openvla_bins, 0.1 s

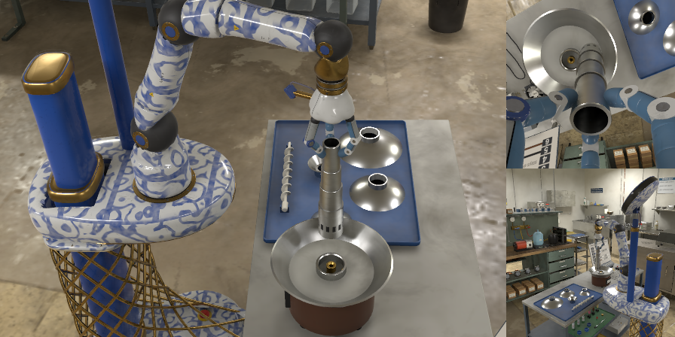R 160 -42 1467, 6 76 65, 86 -37 35, 30, tips 0 -23 145, 20 12 145, -20 11 145. Base. Camera 2123, -6 -76 -64

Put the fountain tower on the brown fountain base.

128 138 122 128 128 128 27 128 128 128 128 128 128 128 128 128 128 128 128
